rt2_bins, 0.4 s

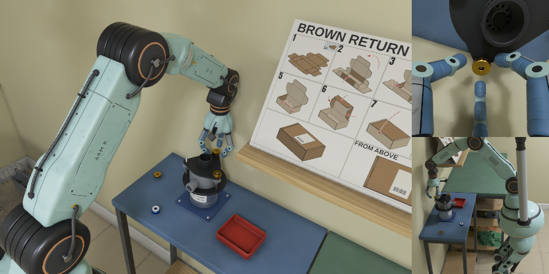R 544 -7 179, 2 1 -100, 16 99 1, 44, tips 0 -29 147, 26 15 147, -26 15 147. Base. Camera -158 -442 834, 66 46 -59, 59 -81 4

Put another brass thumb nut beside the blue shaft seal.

0 127 127 128 126 130 122 179 128 130 128 126 127 128 130 127 128 128 128 128
